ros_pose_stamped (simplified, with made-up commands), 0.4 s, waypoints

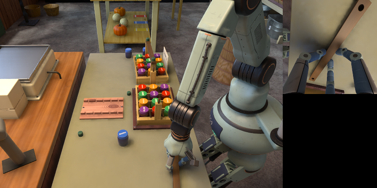R 287 238 19, 0 1 -100, 99 -13 0, 30, tips 0 -20 148, 20 14 148, -20 14 148. Base. Camera 436 700 715, -4 -78 -63, -100 4 1
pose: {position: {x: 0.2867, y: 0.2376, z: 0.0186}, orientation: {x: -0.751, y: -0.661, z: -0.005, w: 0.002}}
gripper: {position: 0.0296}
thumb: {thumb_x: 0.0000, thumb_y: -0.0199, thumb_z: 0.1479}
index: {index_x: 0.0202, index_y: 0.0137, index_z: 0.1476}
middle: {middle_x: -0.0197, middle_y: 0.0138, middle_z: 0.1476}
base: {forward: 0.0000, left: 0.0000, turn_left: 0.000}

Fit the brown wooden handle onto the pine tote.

pose: {position: {x: 0.2863, y: 0.2373, z: 0.0291}, orientation: {x: -0.749, y: -0.662, z: -0.005, w: 0.002}}
gripper: {position: 0.0149}
thumb: {thumb_x: 0.0000, thumb_y: -0.0064, thumb_z: 0.1408}
index: {index_x: 0.0133, index_y: 0.0003, index_z: 0.1426}
middle: {middle_x: -0.0131, middle_y: 0.0018, middle_z: 0.1429}
base: {forward: 0.0001, left: -0.0001, turn_left: 0.000}
